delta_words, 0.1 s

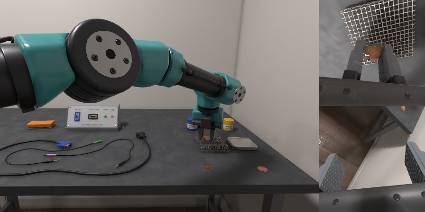R 219 90 120, -12 65 75, 63 -53 56, 94. L 170 261 624, 7 98 19, 93 1 -37, 26. Camera 310, 0 24 97, 100 -1 0

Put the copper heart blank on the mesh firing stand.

L down 5 close 2
